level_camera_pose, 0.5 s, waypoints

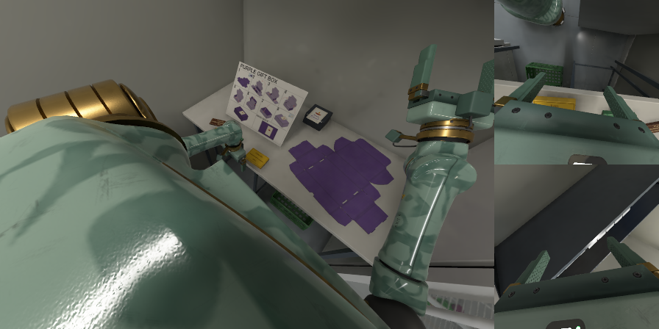R 390 159 320, 20 -53 83, -98 -10 17, 110. L -58 678 432, 0 100 0, -67 0 74, 110. Base. Head 48 59. Camera 1597, 0 85 52, 100 0 0
R598540330520447583402490517110 L485669358500600500433500574110 B500500500 E500500

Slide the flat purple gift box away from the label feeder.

R595554336501475597400504502110
